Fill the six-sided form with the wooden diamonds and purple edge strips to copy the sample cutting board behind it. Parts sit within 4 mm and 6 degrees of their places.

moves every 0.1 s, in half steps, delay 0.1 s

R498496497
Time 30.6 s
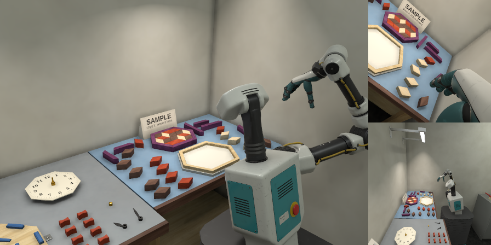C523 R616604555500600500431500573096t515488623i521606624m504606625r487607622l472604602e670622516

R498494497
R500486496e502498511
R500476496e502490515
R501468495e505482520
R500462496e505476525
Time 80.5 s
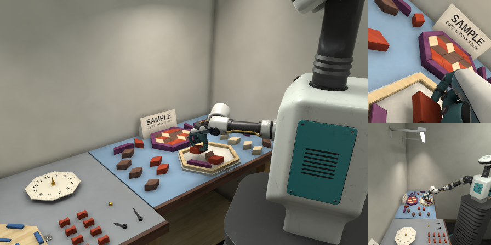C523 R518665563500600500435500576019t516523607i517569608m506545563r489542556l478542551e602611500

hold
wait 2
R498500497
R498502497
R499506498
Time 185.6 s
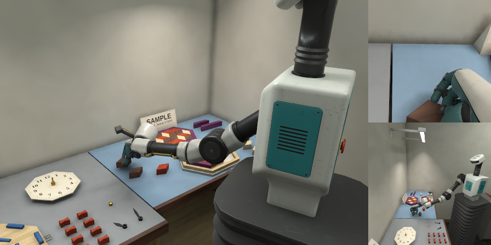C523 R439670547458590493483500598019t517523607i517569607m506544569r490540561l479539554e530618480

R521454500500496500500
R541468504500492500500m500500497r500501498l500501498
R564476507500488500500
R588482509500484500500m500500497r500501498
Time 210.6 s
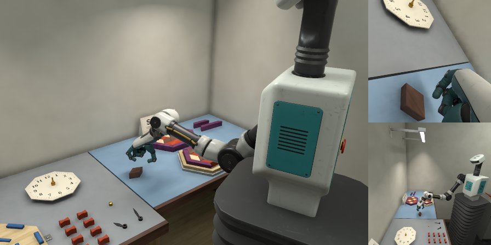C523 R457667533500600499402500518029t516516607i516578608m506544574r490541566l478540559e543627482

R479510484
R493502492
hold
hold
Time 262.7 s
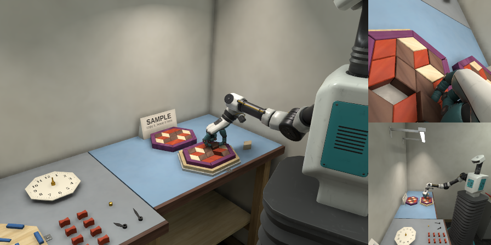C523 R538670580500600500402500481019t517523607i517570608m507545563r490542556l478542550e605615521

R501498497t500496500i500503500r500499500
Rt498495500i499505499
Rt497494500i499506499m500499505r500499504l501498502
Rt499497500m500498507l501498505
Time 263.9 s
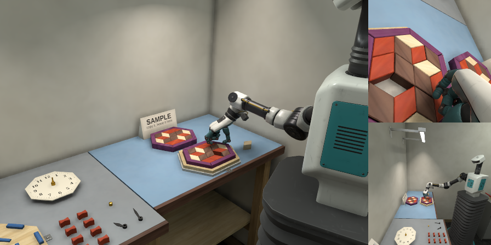C523 R548667584500600500400500492028t516517607i516577608m506543574r490540566l479539559e617613523

R610492547500532500500
R609496545501532502500
R603500542501530502500
R587506535500524500500
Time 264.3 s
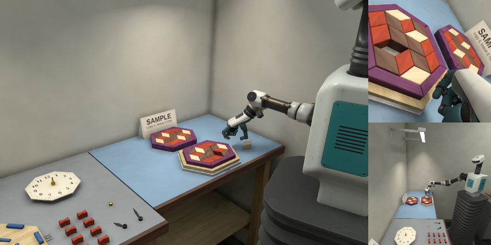C523 R568666593500600500401500511028t516517607i516577608m506543574r490540566l479539559e637604526

R563510526500518500500
R537510516502512499500
R515504505
R503498498
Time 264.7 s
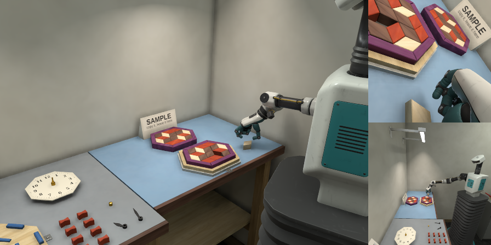C523 R580669598500600500403500523028t516517607i516577608m506543574r490540566l479539559e641600526

hold
hold
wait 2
R498496497
R496496498
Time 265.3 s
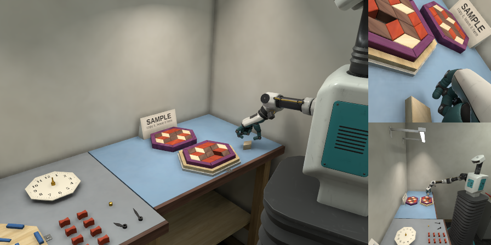C523 R580669598500600501403500523028t516517607i516577608m506543574r490540566l479539559e642600526

hold
hold
hold
R500510496
R500524496
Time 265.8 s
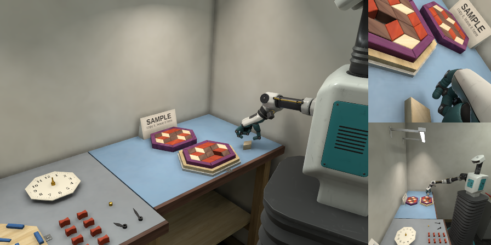C523 R580669598500600501403500523028t516517607i516577608m506543574r490540566l479539559e641601526

R500530496
R499524498500500500500t501505500i500495500
R499516498
R501508497i501495500
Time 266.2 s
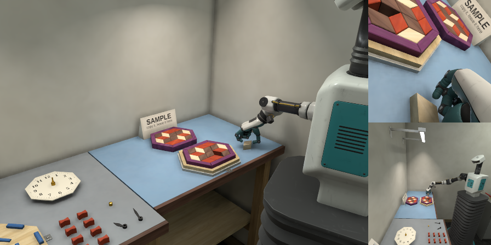C523 R580675598500600500403500523025t516519607i516575608m506543574r490540566l479539559e637605525

Rt501503500i501495500
Ri501495500
Rt500500499i499500500
Ri500499499m500500499r500500499
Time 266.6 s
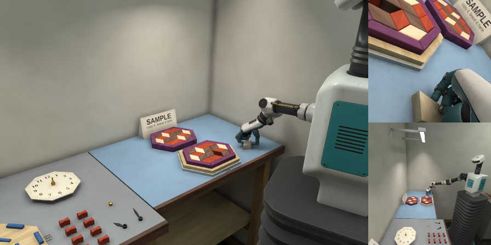C523 R580676598500600500403500523020t517522607i517570608m506543574r490540566l479539559e637605525

Rt499502499i500497498m501500497r500500497l500501498
R498488497t500504499i501494498l501500497
R498472497m500500497r500500497
R498454497t501506499i501493499m500500497r500500497l501500497
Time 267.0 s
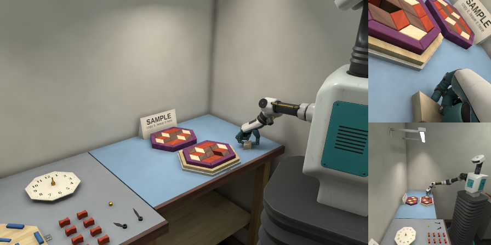C523 R579674598500600500403500523019t516522606i517569607m506543571r490540563l479539557e638604525

R501444497500502500500m500500497r500500497
R496446493500506500500i501493498m500500497r500500497l500500498
R491454489500512500500t500506498m500500497r500500497l500500498
R483466482500522500500
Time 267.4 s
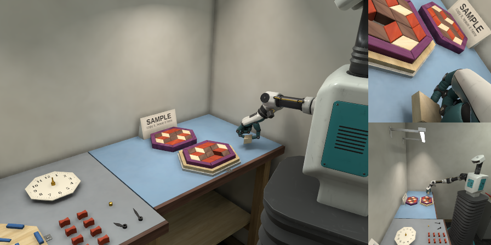C523 R579665598500600500403500526019t517522607i517569608m506544568r490540560l479539555e645597527

R476478475499530498500m500500497r500501497l500501498
R469484470500538500500
R465488467500542500500m500500497
R462490462500546500500m500501498r500501499l500501499
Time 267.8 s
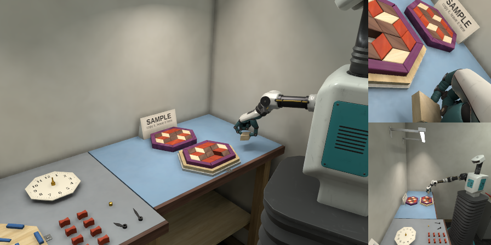C523 R574661593501600500411500546019t517523607i517569608m506544565r490541557l479540552e650596525

R458492460500552500500
R454492457500556500500
R450492457501560502500m500501499r499501499l500501499
R450494457500560500500
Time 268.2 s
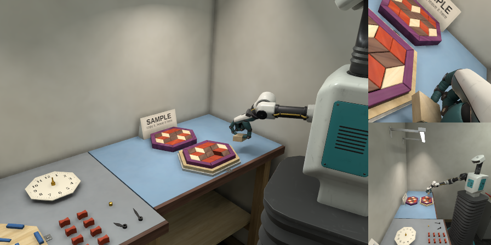C523 R565660585500600500434500575019t517523607i517569608m506544563r490541557l478541551e645611517

R452496456500560500500
R452498456502560499500
R452500456501560497500
R452502456499560498500
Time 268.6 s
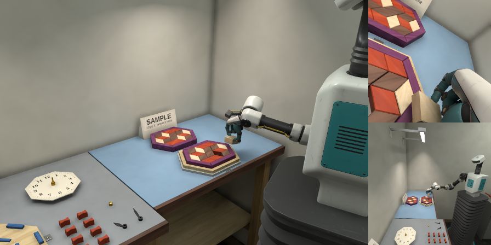C523 R556660577499600500471499596019t517523607i517569608m506545562r490542556l478542551e624629504

R452504456499560498500
R454508457499558498500
R454510457499554498500
R461512465499544498500
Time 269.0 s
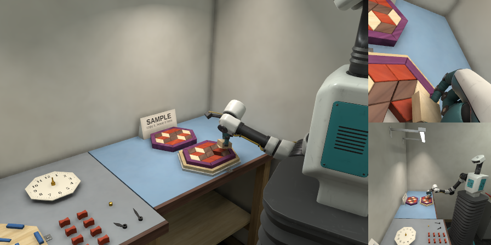C523 R546661568499600500512500599019t517523607i517569608m506545562r490542556l478542551e600635492

R472514472501534497500
R485512483501520497500
R495508491500510500500
R499502498500502500500
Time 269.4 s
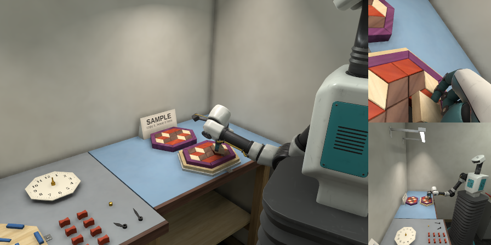C523 R541664564500600500533500594019t517523607i517569608m506545562r490542556l478542551e592634488

hold
hold
hold
hold
R501498497500498500500
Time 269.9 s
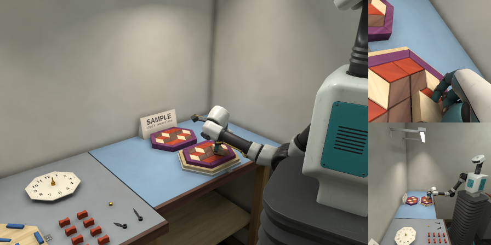C523 R541665564501600500533500594019t517523607i517569608m506545562r490542556l478542551e591634489

R502502496
R503504498
R501506497
R499506498
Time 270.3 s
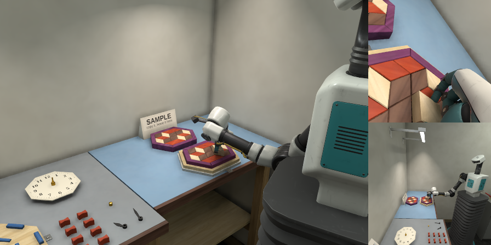C523 R541666564501600500532500595019t517523607i517569608m506545562r490542556l478542551e592634488

R501506497
R501508497
R501510497
R499508498
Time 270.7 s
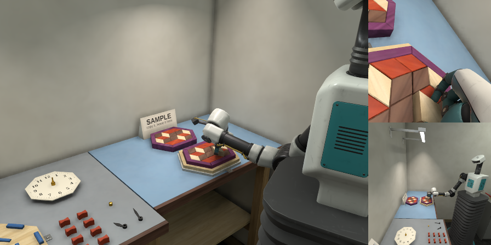C523 R541668564501600499532500595019t517523607i517569608m506545562r490542556l478542551e592634488

R501504497
R501502497
R501500497t500503499i501496499
R501500497t500500499i500499500
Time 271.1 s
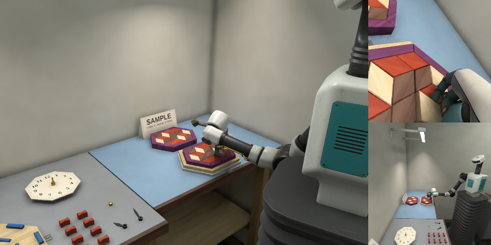C523 R541670564501600500532500595019t517523607i517569608m506545562r490542556l478542551e592635488

Rt500498500i500502500
Rt499495501i499504500
Rt498493501i499507499m500499503r500499502l500499501
Rt499495500m500499506r501497503l501497503
